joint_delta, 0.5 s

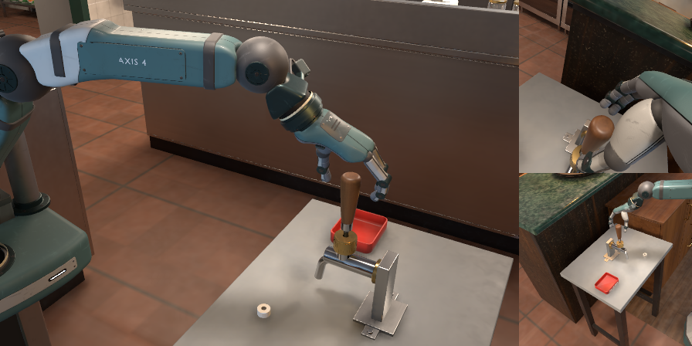R joints -32 27 66 46 30, 623 387 1081, -5 33 -94, 99 14 0, 70, tips 15 4 124, 24 89 125, 6 90 125. Torso joints 487. Camera 969 -236 1490, -57 66 -49, 76 65 -1

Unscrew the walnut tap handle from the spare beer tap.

R499504492505488476t500512500i500487500m500487500
